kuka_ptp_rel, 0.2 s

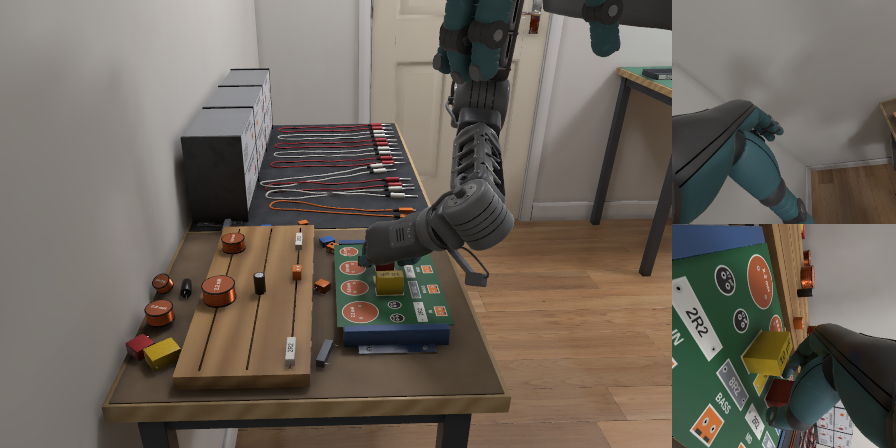R joints -4 11 -52 97 -47 -111 51, 295 -174 44, -29 -66 -69, 92 -39 -1, 25, tips 15 19 124, 15 74 125, 6 44 73, -10 40 65. L joints 49 60 -30 135 58 -100 53, 449 242 459, 0 0 -100, -100 0 0, 96, tips 15 12 123, 21 -106 124, 4 -106 125, -13 -107 122. Torso joints 483. Base. Camera 702 497 514, -38 -81 -45, -90 43 -1

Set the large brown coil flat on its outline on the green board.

R: PTP_REL {A1 -0.02, A2 0.15, A3 -0.02, A4 0.82, A5 -0.11, A6 -0.50, A7 -0.51}
R: GRIP(27.9)
R: SET_thumb({thumb_x 0.3, thumb_y -3.9, thumb_z 0.0})
R: SET_index({index_x 0.0, index_y 5.2, index_z 0.0})
R: SET_middle({middle_x 0.3, middle_y -0.1, middle_z 1.0})
